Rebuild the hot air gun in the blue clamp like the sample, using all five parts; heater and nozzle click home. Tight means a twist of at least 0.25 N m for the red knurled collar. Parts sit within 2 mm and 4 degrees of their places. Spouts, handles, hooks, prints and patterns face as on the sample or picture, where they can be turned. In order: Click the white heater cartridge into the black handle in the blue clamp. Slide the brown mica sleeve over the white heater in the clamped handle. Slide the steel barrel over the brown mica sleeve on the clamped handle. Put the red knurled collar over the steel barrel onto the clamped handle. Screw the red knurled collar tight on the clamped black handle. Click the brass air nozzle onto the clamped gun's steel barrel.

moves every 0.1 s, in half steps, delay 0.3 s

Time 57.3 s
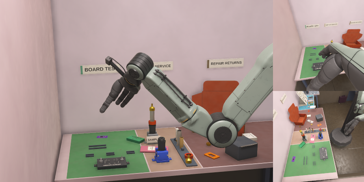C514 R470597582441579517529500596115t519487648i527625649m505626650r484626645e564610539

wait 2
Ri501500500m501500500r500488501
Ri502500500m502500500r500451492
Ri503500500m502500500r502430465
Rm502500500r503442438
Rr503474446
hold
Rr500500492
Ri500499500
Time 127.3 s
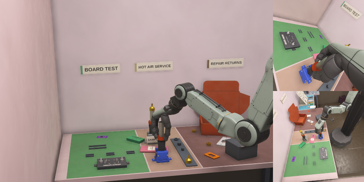C514 R523656649499600500447499585031t519529649i531579650m507580650r487551568e598622563

R499500499500568497500
R497500500500572497500
R499500501499578499500
R500500500499580499500
R499500501500578497500
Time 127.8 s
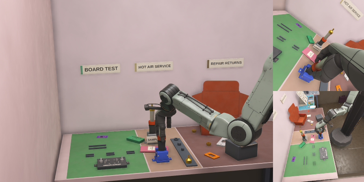C514 R523656649499600500508500600031t518529649i531579650m507580650r487551568e588618565

R499500501499572499500t503516497i498492498m500493498
R500500500497556497500t501506499i499498499m500498499
R500500500497540497500t501500500i500501500m500501500
R499500499499520499500t501500500
R499500499499502499500t501500500i500501500
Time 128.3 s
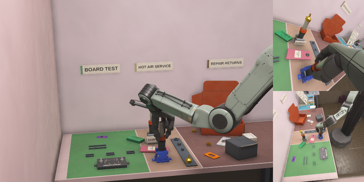C514 R523656649499600501571500570032t518529649i531579650m507580650r487551568e572607574

R501500499499486499500t501499500i500501500m500501500
R501500499499472499500t501497500i500503500m500502500
R500500500500450500500t501495500i500506500m500506500r500499503
R500502500499432501500t501496500r500498507
R501500499500424500500t501499500m501503500r500497508
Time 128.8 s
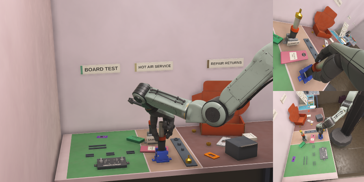C514 R523656649500600500575500566036t518527649i531582650m507583650r487551568e572607573

R501500499500422500500t500501500r500499507
R501502499500424500500r500499505
R500502500501426501500t500501500r500500503
R500500500501428501500r500500502
R501500501499432501500
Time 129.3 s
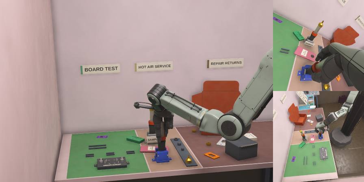C514 R522656648500600499518500598045t519524649i531587650m508588650r487549577e588618565

R501500501499436501500
R500500500500436503500
R500502500500436503500
R501502501499436501500
R501500501500436500500
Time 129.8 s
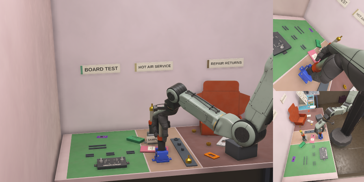C514 R522656648500600500453500588044t519524649i531587650m508588650r487549580e598622564

R500500500500436500500
R501500499497436500500
R500498500499434501500
R500500500499430501500
R501502501497428500500
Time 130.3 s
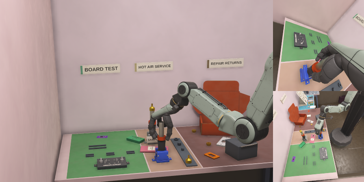C514 R522656648500600501410500545044t519524649i531587650m508588650r487549580e599619572

R501500501499426499500
R501498501499424499500
R500498500499422499500
R500500500499424499500
R500500500499430499500t500502500i499498500m500498500
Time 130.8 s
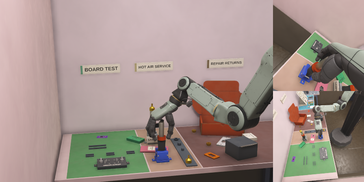C514 R523656648500600501403500477044t519524649i531587650m508588650r487549580e593609588

R500498500497444500500t500506500i499495500m500495500
R500496500500460500500i500495500m500494500
R501498499500478500500t500505500i500495500m500494500
Rt500499500i500495500m500494500
Ri500495500m500499500
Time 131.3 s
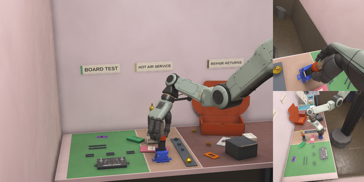C514 R523656649499600500435499424038t519527649i530584650m508585650r487549580e583593602

Rt500506499i500498500m500498499
Rt501516497i499496499m500495498r500500498
R501500501500510500500t502527493i499491497m499490496r500500496
R500500500500520500500t502527492i499489496m499488495
R499498499500532500500t502527492i498487496m499487495r500500496
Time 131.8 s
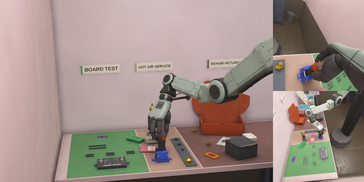C514 R523656648500600500440499420033t520527649i531580650m508580650r487549580e582592603

R499498499500544500500r500500497
R499500499500558500500t503530491i498486496m500486495r500500497
R497500500500570500500t503532490i498485496m500485495r500501497
R499500501501576501500t504535488i498484495m499483494r500501497
R500500500503578500500t504537487i498483495m499483493r500501497
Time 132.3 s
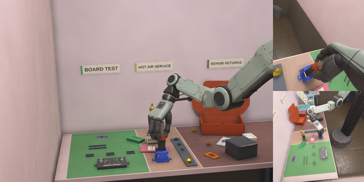C514 R523656648500600499419500441031t519530649i531580650m508580650r487549574e589603595

R499500499500576500500r500501497
R497500500500574500500
R499500501500572500500
R500500500500568500500t505537487r500501499
R499500499501566499500
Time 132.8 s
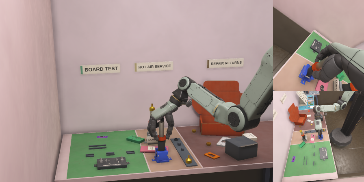C514 R523656648500600499401500510030t519530649i532579650m508580650r487550569e598617577

R497500500501566499500
R499500499501564499500
R499500499501562499500
R499500501500564500500
R499500501500564500500
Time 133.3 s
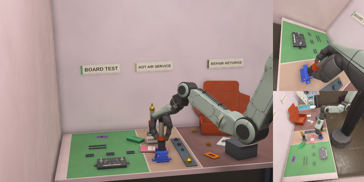C514 R523656648499600500427500569030t519530649i532579650m508580650r487551568e599621565

R499500501500564497500
R499500501500562497500t509537487i496484495m499482493
R501498501500556497500
R501498501499544499500
R501500501499532499500t513537487m499481492
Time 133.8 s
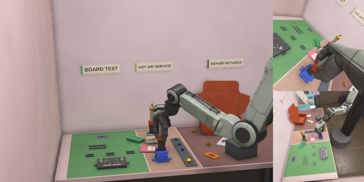C514 R522656648499600500480500598030t515530648i532578650m509581650r487551568e594620563

R503498500500520500500
R503498500500510500500
Rt517537487m498480492
hold
Rt517535488i497485495
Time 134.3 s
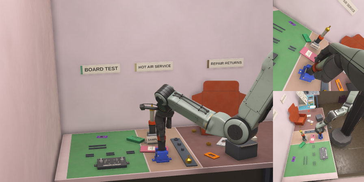C514 R522656648499600500510500600030t512531648i531578650m509582650r487551568e589619564

Rt509517496i498493498m500490497
R503500500499504499500t499500500i499500500m501500500
Ri500501500
R503500500499504499500t501500500m500501500
R504500498500504500500t502500500i500501500
Rt502499500i500502500m500501500
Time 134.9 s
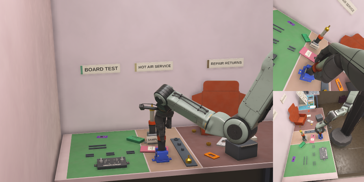C514 R522656649499600500511500599033t510528648i531579650m509583651r487551568e589618565

R503500500499502499500t503495500i499506500m500505500r500499501
Rt506493500i499510500m499508499r500498506
Rt506496500m499505499r500497508
Rt504499500i500504500m499501499r500498508
Rt502501500r500500506
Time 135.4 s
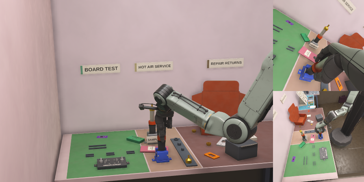C514 R523656649500600500513500599044t514524648i531585650m509588650r487550570e588618565

R500492500i500499500m500499500r500500504
R500478500t501501500
R500458500
R500440500t501500500
R500428500t501503500i500496500m500497500
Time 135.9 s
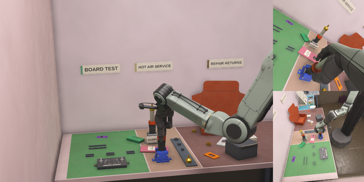C514 R523654649500600500513500599047t519523648i531589650m508589650r487548579e588618565

R500426500t501504500i500498500m500498500
R504430498500496500500t501515497i499493498m500493498r500501498
R510440496500492500500t500501500i500499500m500498500r500500501
R528464488500484500500t500504500i500497500m500497500r499500500
R552490480499476499500t499494502i501502501m500501501r500500501
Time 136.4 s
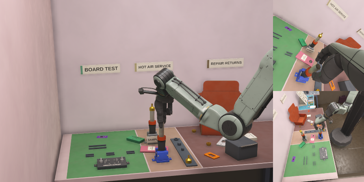C514 R523635648499600500511500599037t520529648i530585649m508586649r487548579e584615568

R566516475499470499500
R566534475500466500500
R562546476500464500500t500499500
R555554478500464500500m500501500
R548560479500464500500
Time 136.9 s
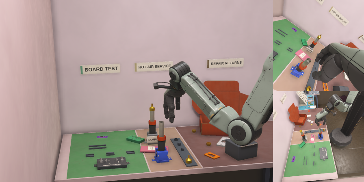C514 R536634643500600500487500599038t519527649i531585650m508585650r487549580e597622562

R543564484500464500500
R538570486500464500500
R529574489500466500500
R520572491500472500500
R510564496500476500500
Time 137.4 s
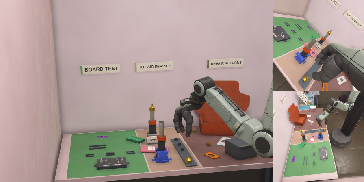C514 R549651638500600500453500588039t519527649i531585650m508585650r487549580e614627549

R504548498500484500500
R501534499
R501518499
hold
R500500500
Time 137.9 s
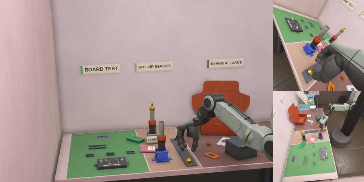C514 R552667636500600500437500578039t519527649i531585650m508585650r487549580e618628544

hold
hold
R501506501
R501516501
R501528501
R500536500
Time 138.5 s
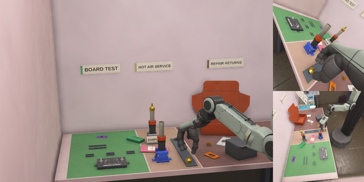C514 R552668636500600500438500578039t519527649i531585650m508585650r487549580e619628543

R500536500
R500532500t500501500
R500526500t500504500i500496500m500497500
R500520500t500506500i500495500m500495500
R500514500t500505500i500495500
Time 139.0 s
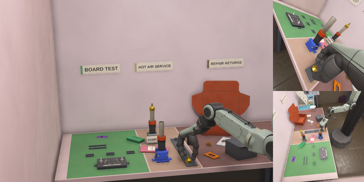C514 R552677637500600500438500578039t519527649i531585650m508585650r487549580e619628543

Rt500505500i500495500m500495500
Rt500505500i500495500m500496500
Rt500505500i500495500m500495500
Rt500506500i500495500m500495500
Rt500502499i500499500m500495500
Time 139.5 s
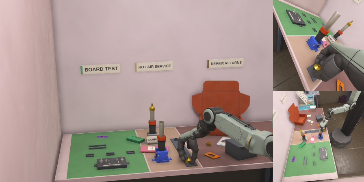C514 R552680637500600500438500578025t519533649i531577650m508578650r487549580e619628542

Rt501507498i499497499m500499499
Rt501515496i499494498m499496498r500500497
Rt502523493i498491497m499493496r500500496
Rt502522493i498490497m499492496
Rm500491497r500500497
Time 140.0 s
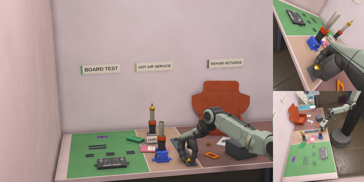C514 R552680637500600500438500578020t519535649i531574650m508576650r487549579e619628542

R500494500t503532488i497484494m500485494r500500497
R500480500t504539484i497480493m499482492r500500497
R499458501t504539483i497479492m499481491r500501497
R494436503r500501497
R487418505r500501497
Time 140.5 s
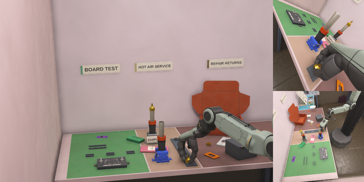C514 R552678637500600500438500578018t519538648i531574650m508576649r487549573e619628542

R480404509
R472402512r500501498
R464404515
R457406516r500501498
R451410519
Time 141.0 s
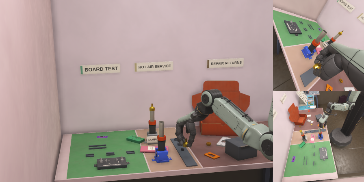C514 R548655638500600501438499578017t519538648i532574650m508576649r487550569e615627549

R444416524
R438422524
R440436523
R442452522
R454474519
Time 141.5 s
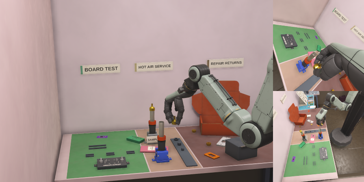C514 R534631644500600500438500578017t519538648i532574650m508576649r487551567e600621566

R468500513
R482516507
R492520503
R499516501
hold
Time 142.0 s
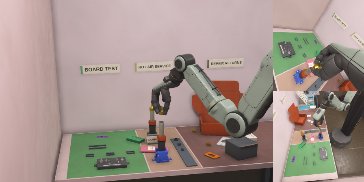C514 R523626649500600500438500578017t519538648i532574650m508576649r487551567e592616573

hold
R501502499
R501510496501500501500
R501516493503500503500
R501522493503500506500
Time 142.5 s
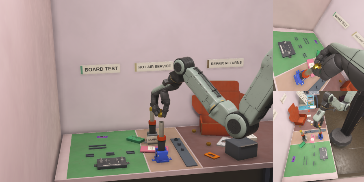C514 R523629649500600500438500578017t519538648i532574650m508576649r487551567e592617572

R501522496
R501520499501500501500
R500516500
R500514500
R500512500
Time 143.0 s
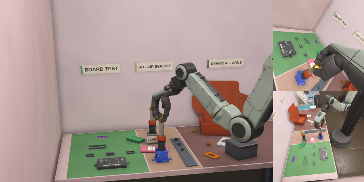C514 R523634648497600502438497578017t519538648i532574650m508576649r487551567e596619568

R500508500
hold
R500504500
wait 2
R500508500
R500512500
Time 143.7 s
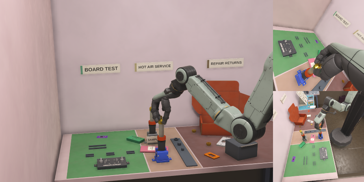C514 R523636648497600502438496578017t519538648i532574650m508576649r487551567e596620568

R500516500
R500518500
R501518499
R501522499
R500526500
R500530500t505539482i496480492
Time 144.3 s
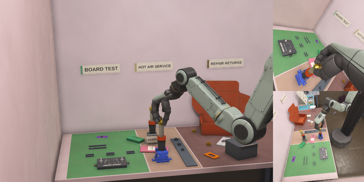C514 R523638648497600503438496578017t519539648i532574650m508576649r487551567e597620567

hold
hold
R500526500
R501520499
R500514500
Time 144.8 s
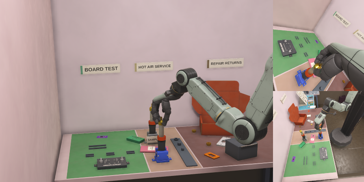C514 R523638648496600504438495578017t519539648i531574650m508576649r487551567e597620567

R500506500t504530489i497485495m500486495
R500504500t501511497i499495498m500495498
R500502500t500499500i500500499m500499500
Ri500501500m500500499
R500502500500502500500m500501500
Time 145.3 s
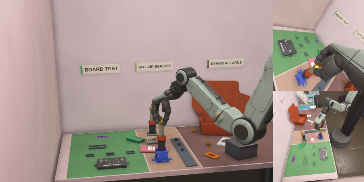C514 R523638648497600503438496578018t519538648i531574650m508576650r487551567e597620567

Rt500500499
Rt500498500i500502500m500503500
Rt500493500i499507500m500507500r500499504
Rt501490500i499511499m500511500r500497507
Rt501493500i499507500m500506500r500498509
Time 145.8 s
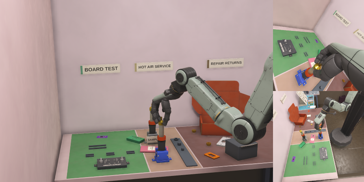C514 R523638648497600503439496579023t519535648i532576650m508579649r487551567e597620567

R500494500t500499500i500501500m500501500r500499507
R500480500t500498500i500502500m500501500r500500505
R500464500t500495500i500505500m500505500
R501448499501500501500t500491500i500509500m500509500
R508444497507500504500t500491500i500508500m500508500r500500501
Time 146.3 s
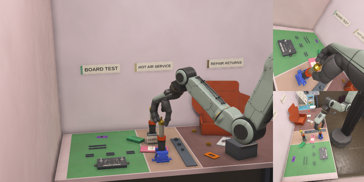C514 R523636648497600502439496579039t520527648i531585650m508587649r487548578e596620568

R521452495516500512500m500504500
R531466494520500517500
R534476494519500515500
R527484495514500511500
R517492497510500507500
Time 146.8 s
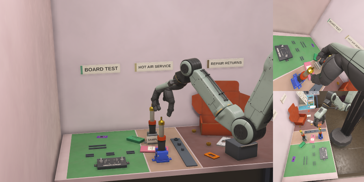C514 R526623647489599513439483578059t519517648i531595650m508596649r487548580e600622565

R510496498506500503500
R506498500
hold
hold
hold
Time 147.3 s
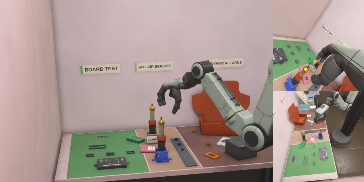C514 R531620647483596522441473576060t519517648i531595650m508596649r487548580e605624560

hold
hold
hold
hold
hold
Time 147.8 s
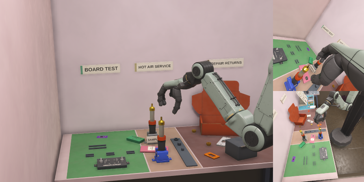C514 R531620647483596521441473576060t519517648i531595650m508596649r487548580e605624560

hold
hold
hold
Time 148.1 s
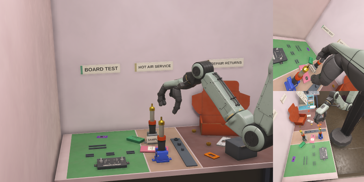C514 R531620647483596521441473576060t519517648i531595650m508596649r487548580e605624560

hold
hold
hold
hold
hold
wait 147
done
